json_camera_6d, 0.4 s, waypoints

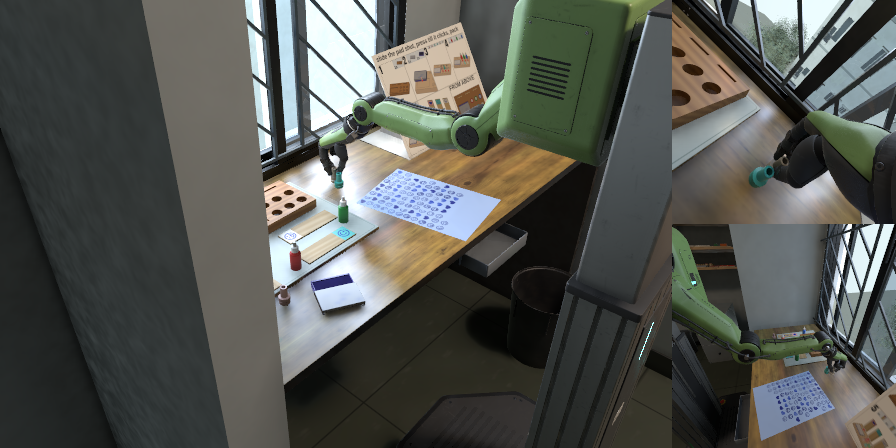R -2 -142 1567, 6 79 61, -83 -30 47, 5, tips 15 35 124, 24 57 126, 6 54 125, -10 40 62. Base. Camera 1552, -2 -82 -57
{"arm": {"position": [-0.002, -0.142, 1.567], "rotation": [-0.551, 0.536, -0.640, -0.833, -0.300, 0.466], "gripper": 0.005, "thumb": [0.015, 0.035, 0.124], "index": [0.024, 0.057, 0.126], "middle": [0.006, 0.054, 0.125], "ring": [-0.010, 0.040, 0.062]}, "base": [0.000, 0.000, 0.000]}

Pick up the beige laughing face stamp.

{"arm": {"position": [-0.002, -0.144, 1.567], "rotation": [-0.549, 0.535, -0.642, -0.834, -0.299, 0.464], "gripper": 0.000, "thumb": [0.017, 0.047, 0.121], "index": [0.022, 0.048, 0.123], "middle": [0.006, 0.049, 0.122], "ring": [-0.010, 0.041, 0.057]}, "base": [0.000, 0.000, 0.000]}
